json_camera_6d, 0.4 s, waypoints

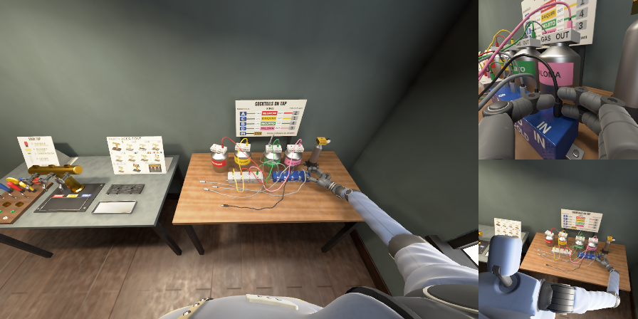R 503 82 1191, -63 -51 59, 78 -39 49, 6, tips 0 -17 158, 15 8 160, -15 16 161. Base. Camera 970, -1 -72 -70
{"arm": {"position": [0.503, 0.082, 1.191], "rotation": [0.018, -0.767, -0.641, 0.780, -0.390, 0.490], "gripper": 0.006, "thumb": [0.000, -0.017, 0.158], "index": [0.015, 0.008, 0.160], "middle": [-0.015, 0.016, 0.161]}, "base": [0.000, 0.000, 0.000]}

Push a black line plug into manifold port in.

{"arm": {"position": [0.526, 0.095, 1.166], "rotation": [0.019, -0.767, -0.641, 0.780, -0.390, 0.490], "gripper": 0.030, "thumb": [0.000, -0.026, 0.158], "index": [0.015, 0.026, 0.160], "middle": [-0.015, 0.026, 0.160]}, "base": [0.000, 0.000, -0.001]}
